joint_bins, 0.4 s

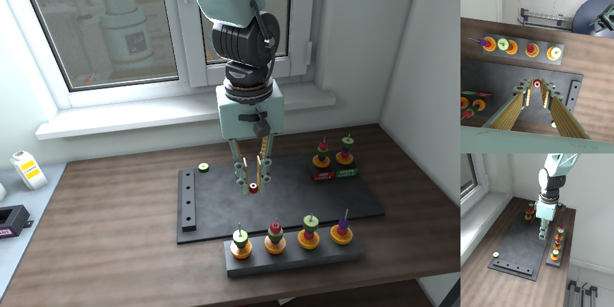R joints 17 40 115 0 23 -50, 696 -204 165, 2 0 -100, -53 85 -2, 22. Torso joints 234. Base. Camera 218 -412 659, 69 38 -61, 43 -90 -7

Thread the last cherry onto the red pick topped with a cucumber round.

139 112 161 128 111 117 28 128 128 128 128
